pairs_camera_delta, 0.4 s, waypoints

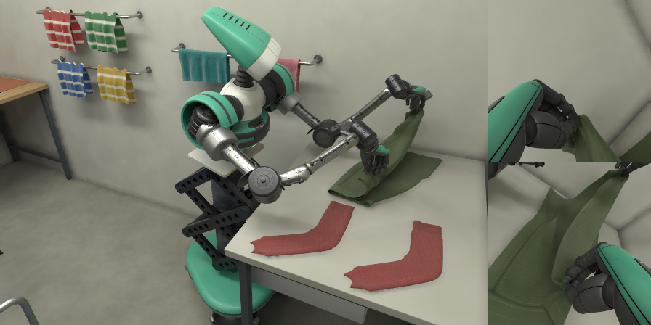R 428 26 1270, 8 84 54, 68 -44 59, 0, tips 15 47 121, 20 59 126, 4 55 125, -13 51 122, -28 54 109. L 671 -206 1425, 35 64 69, -67 68 -30, 0, tips 18 -49 121, 21 -60 126, 4 -50 124, -13 -49 122, -28 -51 110. Base. Camera 976, -4 -87 -50

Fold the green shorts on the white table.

R: position x=+3 y=+15 z=+3 rotation rx=-0.5 ry=-0.8 rz=-0.3 thumb thumb_x=+6 thumb_y=+32 thumb_z=-21 index index_x=+0 index_y=-25 index_z=-11 middle middle_x=+1 middle_y=-11 middle_z=-6 ring ring_x=+0 ring_y=+1 ring_z=+0 little little_x=+0 little_y=+0 little_z=+0 | L: position x=+20 y=+29 z=+5 rotation rx=-3.1 ry=-1.8 rz=+2.5 thumb thumb_x=+4 thumb_y=-32 thumb_z=-21 index index_x=-1 index_y=+28 index_z=-13 middle middle_x=+2 middle_y=+8 middle_z=-5 ring ring_x=+0 ring_y=+0 ring_z=+0 little little_x=+0 little_y=+0 little_z=+0 | base forward=+0 left=+0 turn_left=+0.0
